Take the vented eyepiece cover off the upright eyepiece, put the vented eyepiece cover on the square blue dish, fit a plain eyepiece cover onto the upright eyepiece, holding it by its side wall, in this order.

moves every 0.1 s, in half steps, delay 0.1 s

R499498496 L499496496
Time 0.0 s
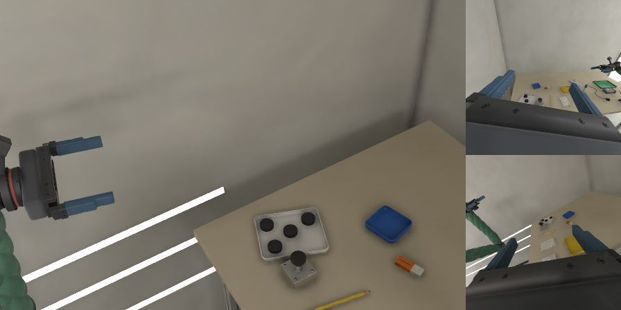C544 R597709333455516588588526541110e603752171 L436664412595508530528515405110e365783387

L512508498499498503500
L531528504495492504496
L553552512492486507500
L566568516489484510491
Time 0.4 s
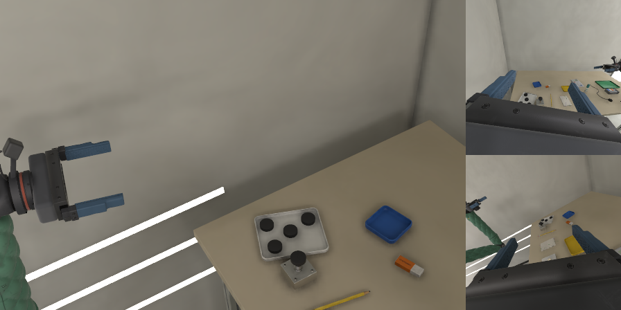C544 R597709333455516588588526540110e603752171 L442670413593511534533513406106e365785385

L578580518485480513500
L580582520485480513492
L582584519485480513500e506516487
L583586521485478513492e514514491
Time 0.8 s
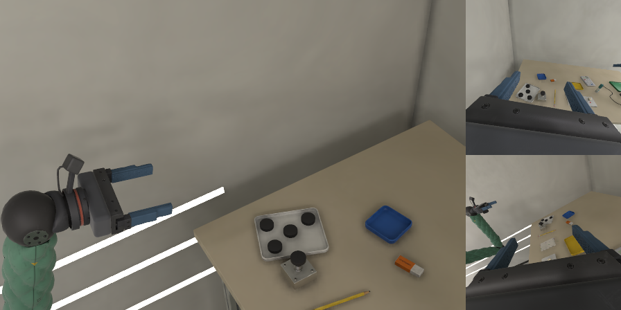C544 R597709333455516588588526540110e603752171 L458687418586524545544507411089e364789381

L585586520485478513500e518510498
L582584519485478513492
L583586521485478513500
L581586521485480513492
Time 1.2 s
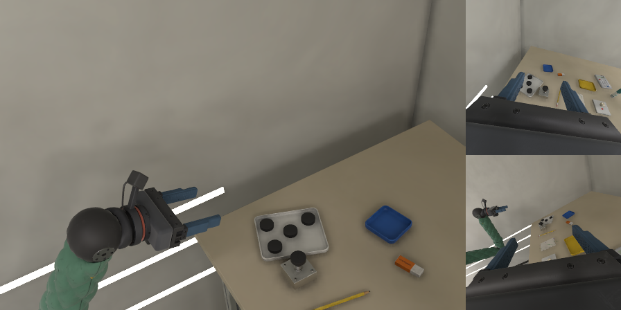C544 R597709333455516588588526540110e603752171 L476706423576537554558502418073e368791381

L584588523485480513500
R499496498 L581586521485478513491e564512508
L578586520485478513500e571516504
L581590521485480513500e574518501
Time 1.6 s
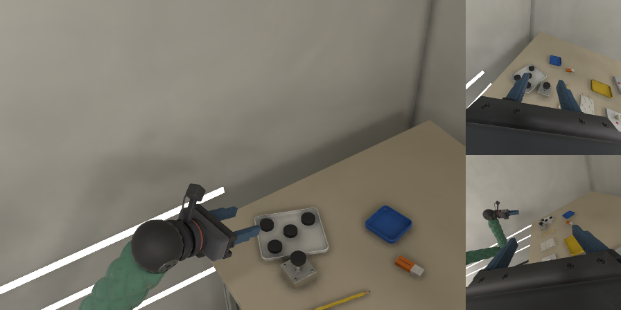C544 R597709333455516588588526540110e604752171 L493725428563550560569500428056e379793382

L573588522485480511500e571518497
L573592522485480511500e552500510
L564584521489482510500e511468532
L551578521492488509500e489460535
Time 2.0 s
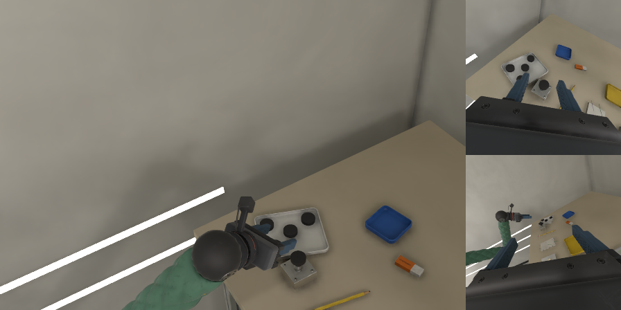C544 R597709333455516588588526540110e604752171 L509744433549560563579500438056e387792384

L531562517495494504500e494484515
L521548512
L511528507
L505512503
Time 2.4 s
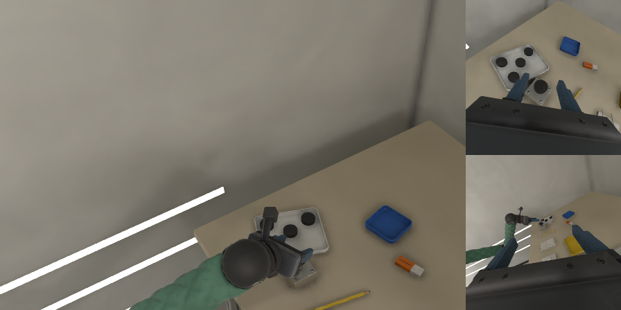C544 R597709333455516588588526540110e604752171 L514755436546563563580500440056e386791385

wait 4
L497496499
L495494497
hold
hold
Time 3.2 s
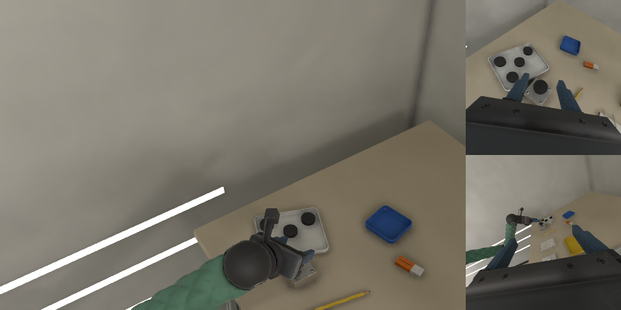C544 R597709333455516588588526541110e604752171 L514755436547563563580500440056e385791385

hold
L503514503
L506530506
L504538505
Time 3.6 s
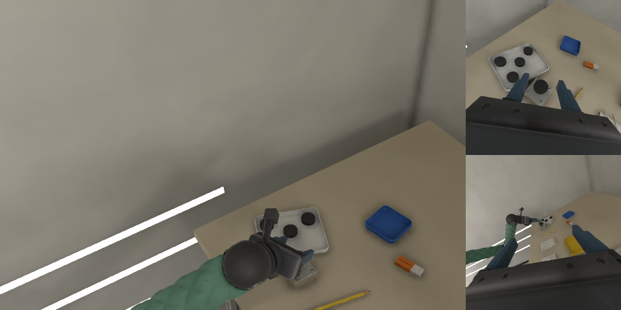C544 R597709333455516588588526541110e604752171 L514757436547563562580500440056e385792384

L501530502
L499520498
L499510498
hold
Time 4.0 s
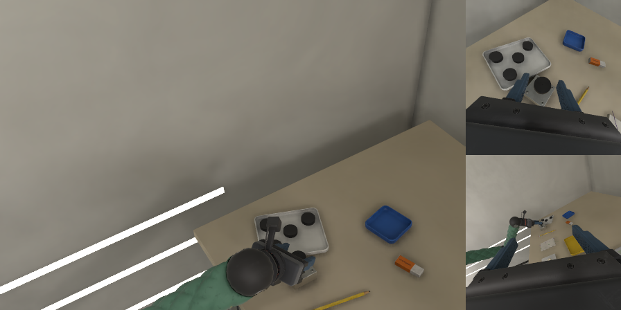C544 R597709333455516588588526540110e604752171 L515763437547563563580500440056e383794382

hold
L497496499500500500464
hold
hold
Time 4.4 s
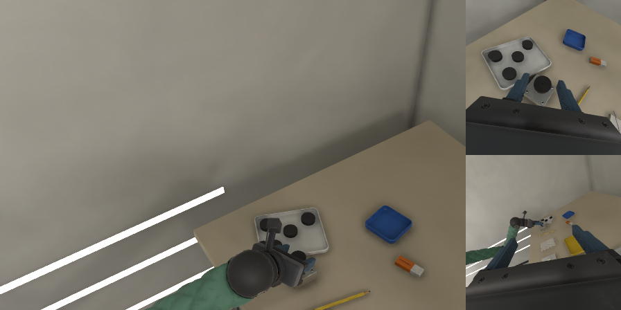C544 R597709333455516588588526540110e604752171 L515764437547563563580500440046e383794382

hold
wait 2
L500494500
L499490498
L497488499
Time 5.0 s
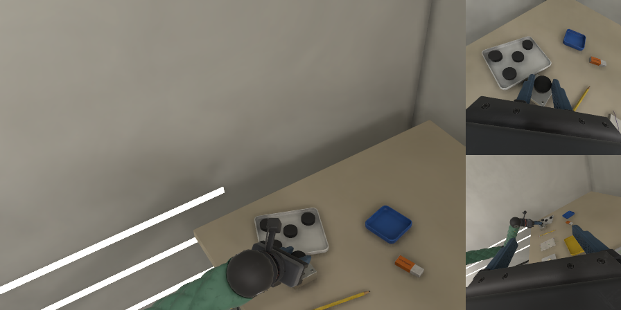C544 R597709333455516588588526540110e604752171 L515764437546563562580500440034e383793383

L497486499
L497484499
L497484499
L499482498
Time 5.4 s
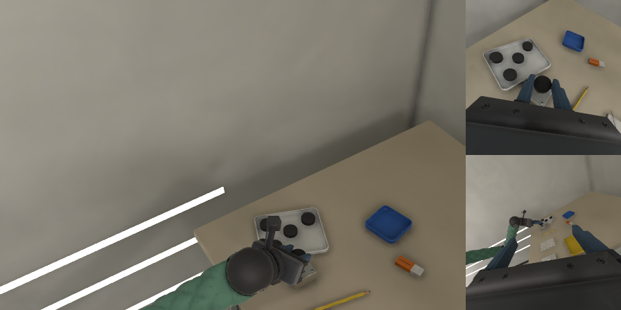C544 R597709333455516588588526540110e604752171 L515761437547563562580500440034e384793383

L503476501
L513468506500498500500
L526466515500496500500
L546476525500494500500e552468535
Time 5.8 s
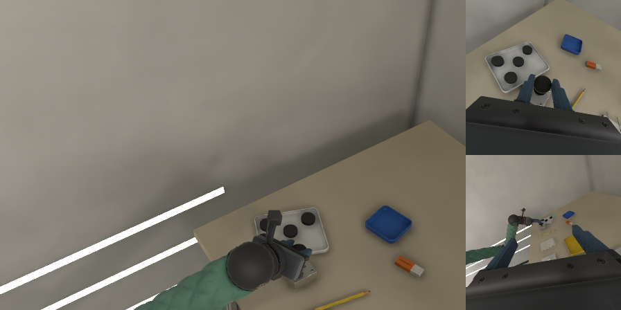C544 R597709333455516588588526540110e604752171 L517756438546563563581500441034e389791386

L565488535502492499500e547444554
L578500544502490499500e546426563
L583512546500490500500e552420561
L585514547499488498500e563432549
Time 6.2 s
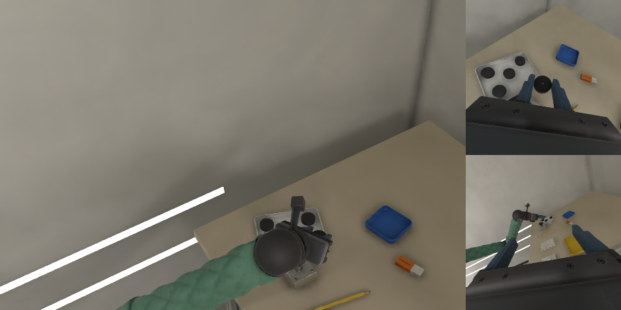C544 R597709333455516588588526540110e604752171 L531755446542562566584501446034e398777398

L585516547499488498500e571436542
L587516545500490500500e572432539
L584516548500490500500e574422538
L586518549499490498500e581420534
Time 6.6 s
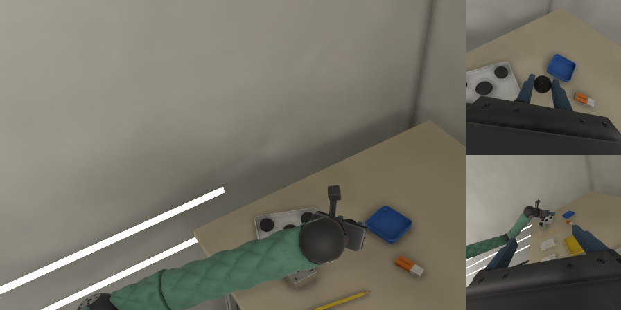C544 R597709333455516588588526541110e604752171 L549760456536562569589501454034e412762407

L583520546499490498500e583422527
L575524540500490500500e582434517
L564528533500492500500e577444510
L541530522e554462505
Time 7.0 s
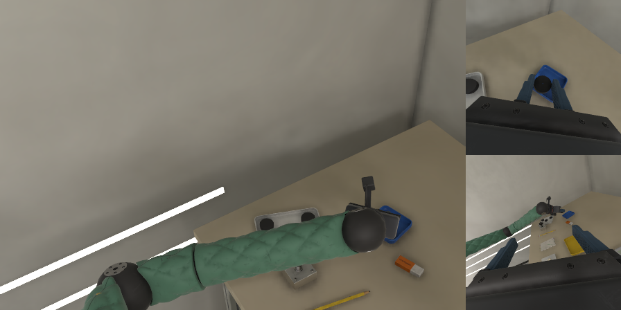C544 R597709333455516588588526540110e604752171 L566765466530562572592501461034e426747411

L523528511499498498500e535484499
L508518504
hold
hold
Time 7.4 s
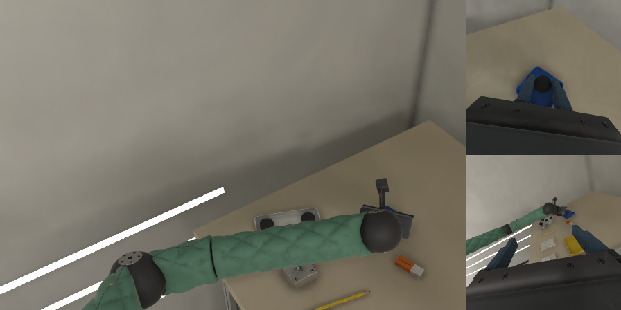C544 R597709333455516588588526540110e604752171 L571770468529562572593500463034e429745412

hold
L500512500
L500524500
L497528499
L497522499
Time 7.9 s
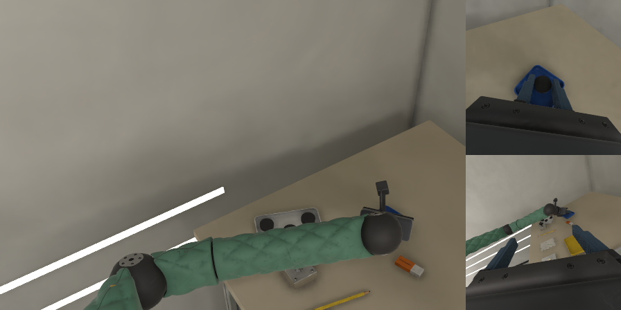C544 R597709333455516588588526541110e604752171 L571774469529563572593500462034e429747411

L497512499
L497506499500500500512
hold
hold
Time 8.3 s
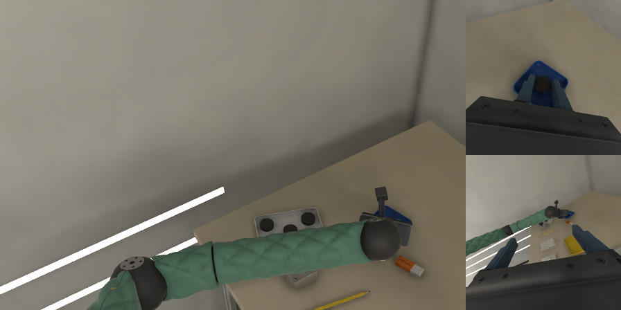C544 R597709333455516588588526541110e604752171 L571777469529562572593500462034e429747411

hold
hold
hold
L497478499
L493458498500502500500
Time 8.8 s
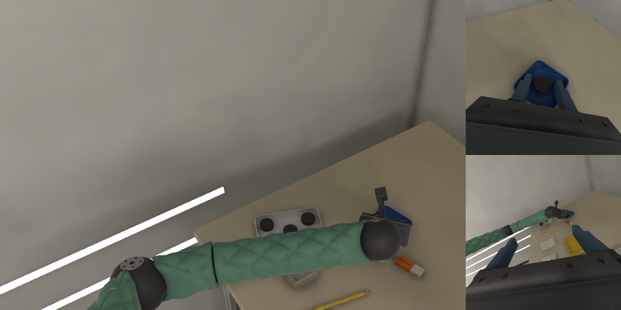C544 R597709333455516588588526541110e604752171 L571777469529563572593500462046e429747411

L470442498500508500500
L442442498500512500500
L419456498500516500500
L406476498500518500500
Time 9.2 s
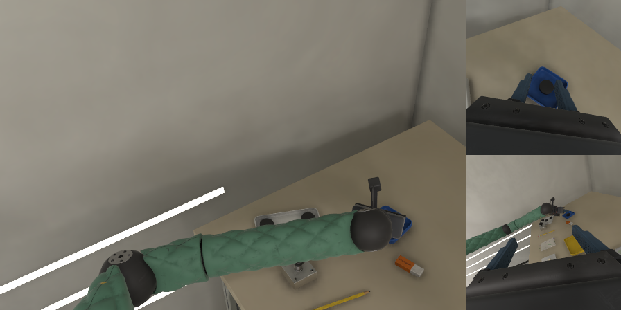C544 R597709333455516588588526541110e604752171 L563766468534562571590500457046e416743414

R498498501 L398492498498518501500
L398496496498518501500e390482505
L399498496498518501500e393476502
L398498496500518500500e389474497
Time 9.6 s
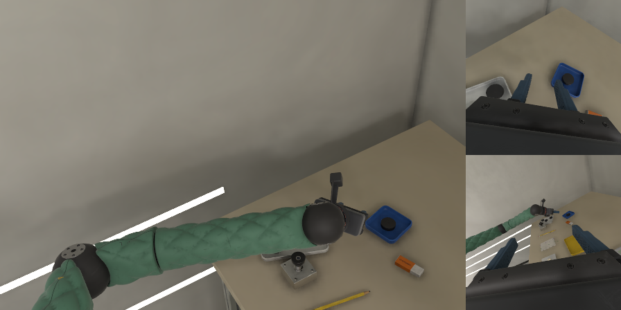C544 R597709333455516588588526540110e603752171 L543764467542563565584500446046e391738416

R499498496 L399500496500518500500e394472493
L401500495498518501500
L408508495498516501500
L420512495498514501500
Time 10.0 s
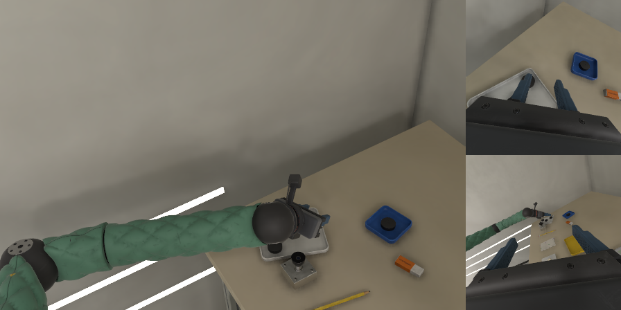C544 R597709333455516588588526540110e603752171 L522765467550563559576500436046e367731414

L448522496500510500500
L468524498
L486518496
hold
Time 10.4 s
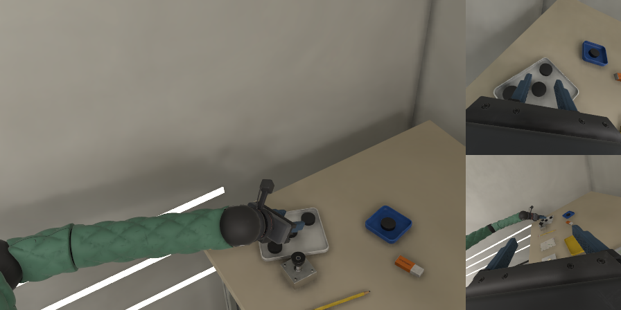C544 R597709333455516588588526540110e603752171 L512770467553563556573500431046e359729412

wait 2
L499496498
hold
L501496497
L503496497
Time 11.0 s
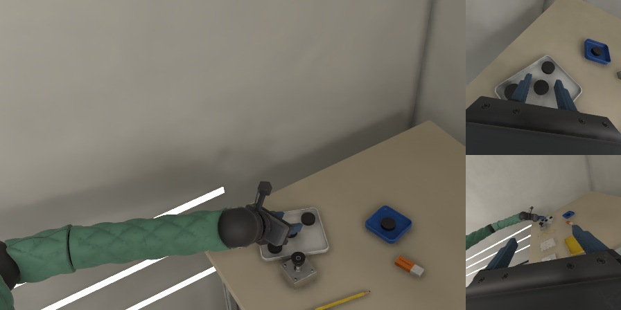C544 R597709333455516588588526540110e603752171 L512770467553563556573500432046e359729412

R499496498
hold
hold
hold
L499510498
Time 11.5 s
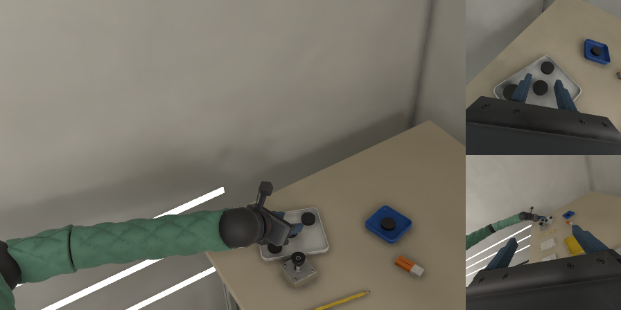C544 R597709333455516588588526540110e604752171 L513770467553563556573500431046e359729412

L500524500
L500528500
L500522500498500501500
L499512498
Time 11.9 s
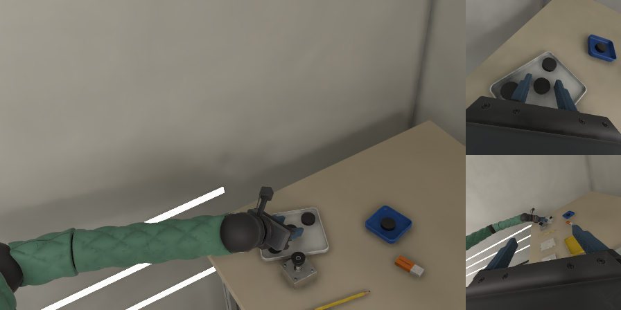C544 R597709333455516588588526540110e604752171 L513776467553564556573500431046e360731411

L499506496
R501498496
hold
L501496497502500499474
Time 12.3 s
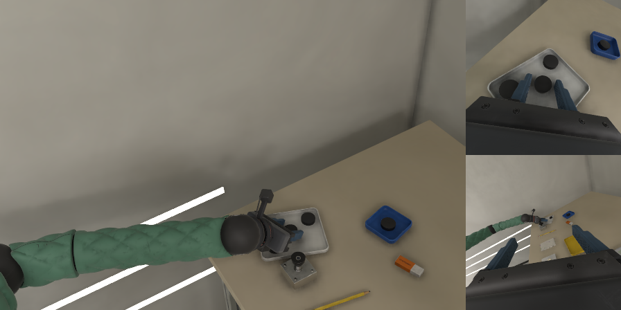C544 R597709333455516588588526540110e603752171 L513777467553564556573500431046e360731411

hold
hold
hold
hold
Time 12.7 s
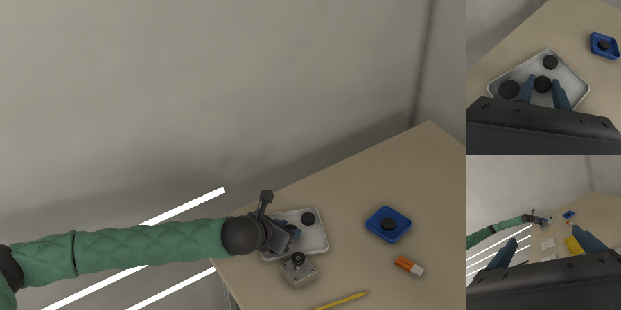C544 R597709333455516588588526540110e603752171 L513777467553563556573500431034e360732411

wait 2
L499476496
L499452492
L502428474500498500500e509482508
L503420453500496500500
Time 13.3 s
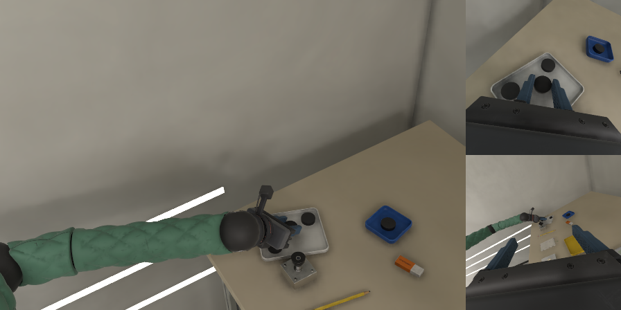C544 R597709333455516588588526540110e603752171 L513769465553563556573500432034e359729412

L504430425500494500500
L507450407501494502500
L509466400500494500500
L509480406500496500500
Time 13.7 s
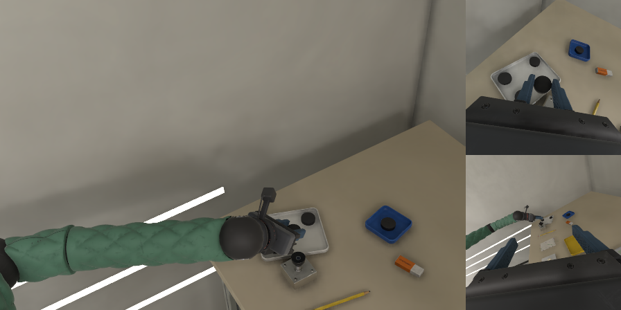C544 R597709333455516588588526540110e603752171 L514758448550563559576500435034e360728412

L506496429500498500500
L504508450e520510504
L502512474
L501510489
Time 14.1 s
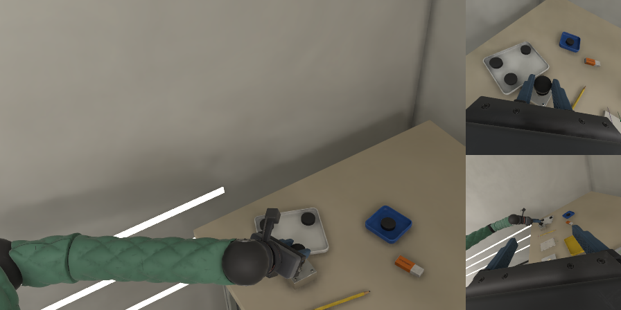C544 R597709333455516588588526541110e604752171 L515759437550563559577500436034e362729412

hold
L499500498
L499498498500498500500
hold
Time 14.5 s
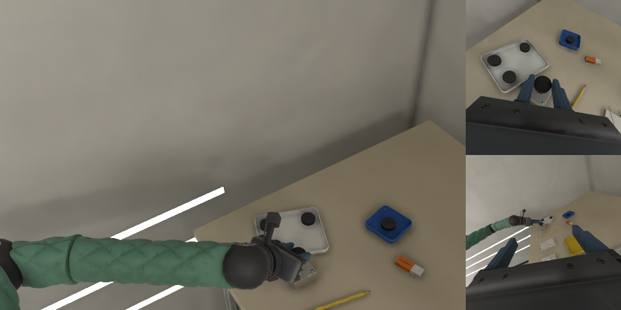C544 R597709333455516588588526540110e604752171 L515761437550563559577500436034e362729412

hold
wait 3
L497494497
hold
hold
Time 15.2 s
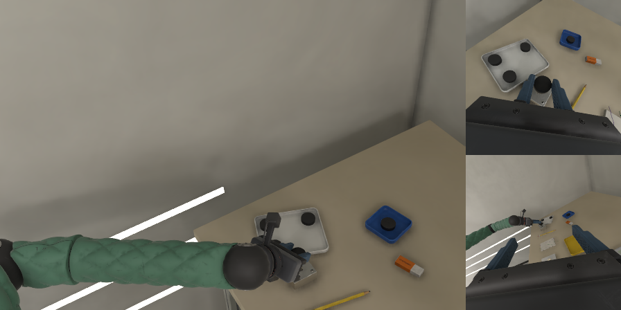C544 R597709333455516588588526540110e604752171 L515761437549563560577500436034e361729412

hold
L501500497
L501504497
L499504498
L499502498
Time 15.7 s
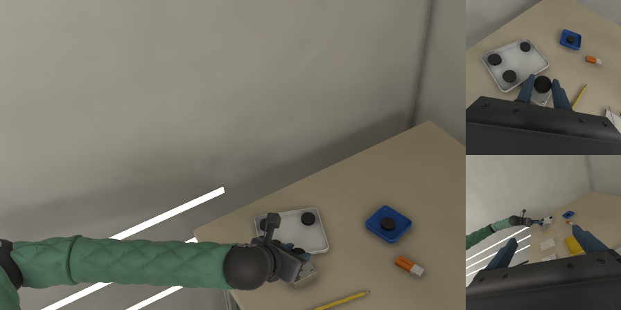C544 R597709333455516588588526540110e604752171 L515762437549563559577500436034e362730412

L499502498
L499504496
L499504496
L499504496
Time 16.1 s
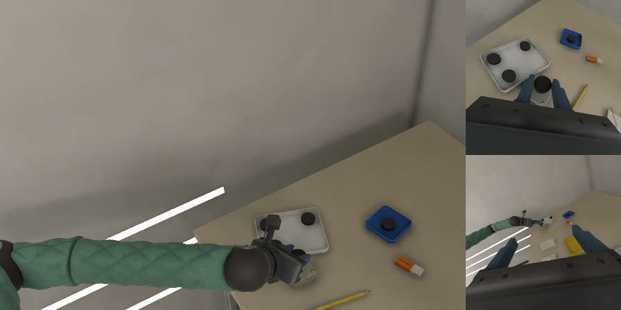C544 R597709333455516588588526540110e604752171 L515763437549563560577500436034e362730412

L499506496
L499506496
L499504496
L499502496
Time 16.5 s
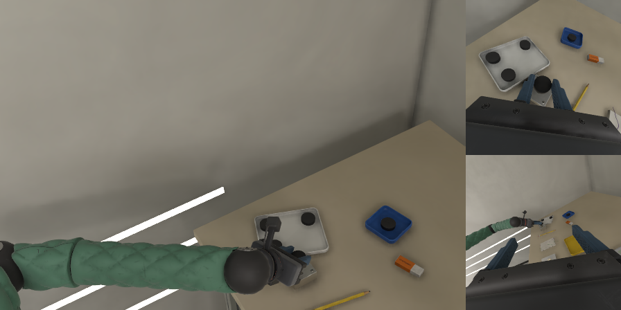C544 R597709333455516588588526540110e604752171 L515764437549563560577500436034e362731412

hold
hold
L499500496500500500512
L499498496500500500522
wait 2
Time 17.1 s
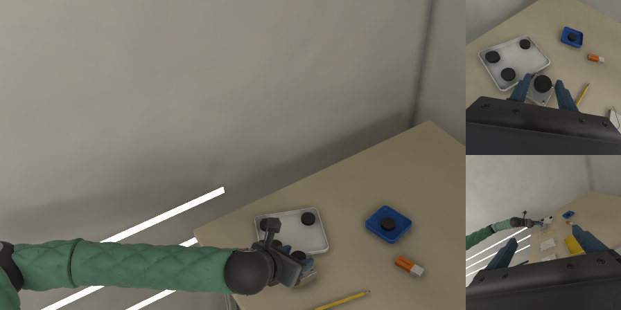C544 R597709333455516588588526540110e604752171 L515764437549563560577500436056e362731412

hold
L499492498
L496478495
L492458488
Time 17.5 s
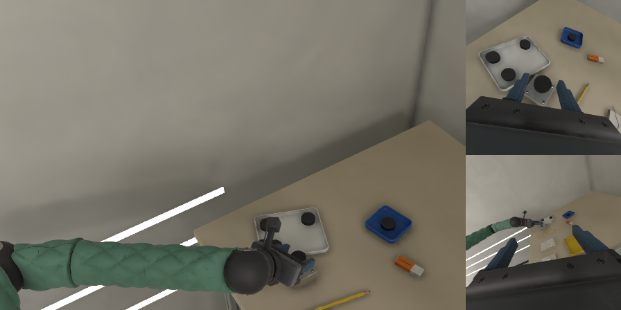C544 R597709333455516588588526540110e604752171 L515763437549563560577500436056e361730412

L482440477
L473428465
L465428457
L463440453
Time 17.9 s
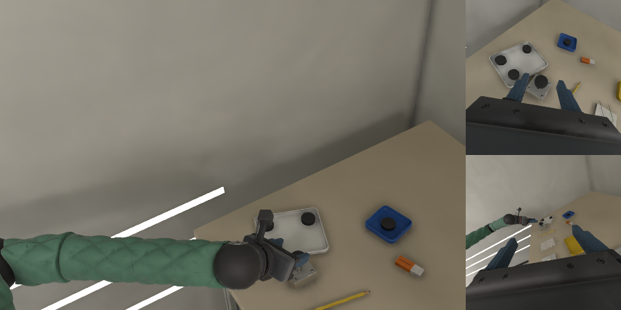C544 R597709333455516588588526541110e604752171 L510750431550563560577500436056e357725412

L468452460
L475464470
L488480483
hold
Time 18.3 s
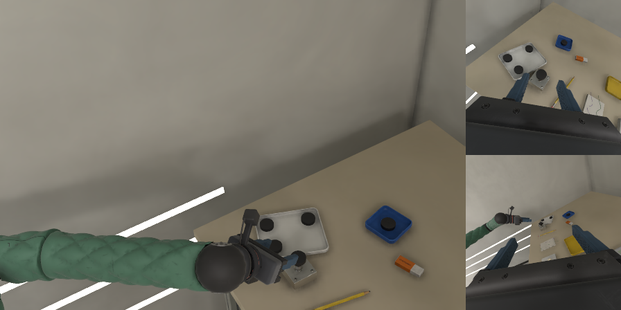C544 R597709333455516588588526540110e603752171 L505743424550563560577500436056e353722411

hold
hold
hold
L499496496
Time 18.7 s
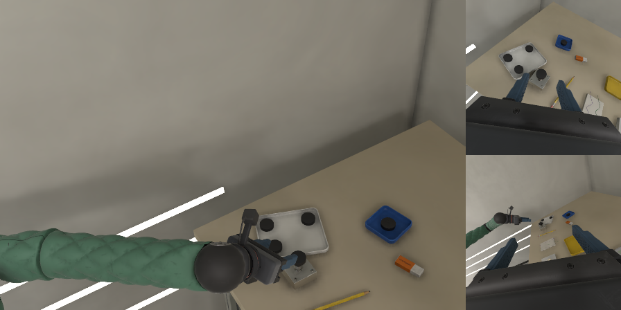C544 R597709333455516588588526541110e604752171 L505743425549563560577500436056e353722411

hold
hold
hold
hold
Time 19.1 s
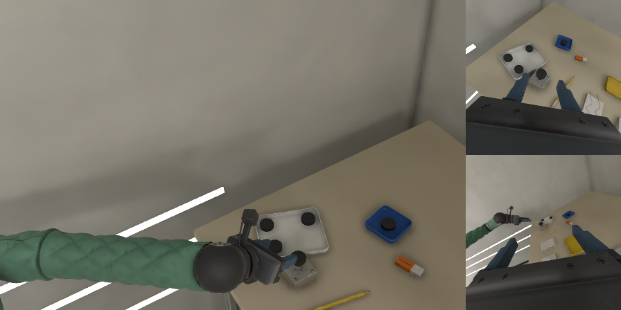C544 R597709333455516588588526540110e604752171 L505743424549563560577500436056e353722411

done
